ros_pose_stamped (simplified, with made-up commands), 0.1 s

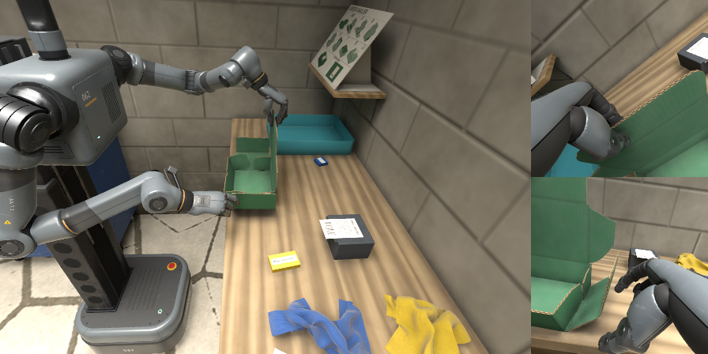R 467 -129 90, 31 49 -81, 95 -18 26, 43, tips 16 5 124, 27 86 125, 6 44 75, -13 40 67. L 632 110 269, 0 -1 -100, -100 1 0, 0, tips 17 -38 123, 24 -50 125, 6 -52 124, -13 -51 121. Base. Camera 532 -743 662, 8 80 -59, 100 -6 5
right_pose: {position: {x: 0.4667, y: -0.1290, z: 0.0898}, orientation: {x: -0.710, y: -0.634, z: -0.294, w: 0.082}}
right_gripper: {position: 0.0433}
right_thumb: {thumb_x: 0.0164, thumb_y: 0.0053, thumb_z: 0.1239}
right_index: {index_x: 0.0272, index_y: 0.0864, index_z: 0.1253}
right_middle: {middle_x: 0.0056, middle_y: 0.0438, middle_z: 0.0747}
right_ring: {ring_x: -0.0131, ring_y: 0.0400, ring_z: 0.0666}
left_pose: {position: {x: 0.6320, y: 0.1103, z: 0.2689}, orientation: {x: 0.704, y: -0.711, z: 0.004, w: 0.005}}
left_gripper: {position: 0.0000}
left_thumb: {thumb_x: 0.0172, thumb_y: -0.0376, thumb_z: 0.1231}
left_index: {index_x: 0.0238, index_y: -0.0505, index_z: 0.1248}
left_middle: {middle_x: 0.0056, middle_y: -0.0516, middle_z: 0.1235}
left_ring: {ring_x: -0.0129, ring_y: -0.0510, ring_z: 0.1210}
base: {forward: 0.0000, left: 0.0000, turn_left: 0.000}

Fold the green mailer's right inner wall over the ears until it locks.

right_pose: {position: {x: 0.4675, y: -0.1169, z: 0.0777}, orientation: {x: -0.710, y: -0.635, z: -0.293, w: 0.083}}
right_gripper: {position: 0.0432}
right_thumb: {thumb_x: 0.0165, thumb_y: 0.0052, thumb_z: 0.1239}
right_index: {index_x: 0.0268, index_y: 0.0867, index_z: 0.1253}
right_middle: {middle_x: 0.0056, middle_y: 0.0437, middle_z: 0.0740}
right_ring: {ring_x: -0.0131, ring_y: 0.0400, ring_z: 0.0660}
left_pose: {position: {x: 0.6324, y: 0.1109, z: 0.2629}, orientation: {x: 0.705, y: -0.709, z: 0.001, w: 0.007}}
left_thumb: {thumb_x: 0.0238, thumb_y: -0.0716, thumb_z: 0.1051}
left_index: {index_x: 0.0218, index_y: -0.0291, index_z: 0.1140}
left_middle: {middle_x: 0.0056, middle_y: -0.0486, middle_z: 0.1225}
left_ring: {ring_x: -0.0119, ring_y: -0.0432, ring_z: 0.1171}
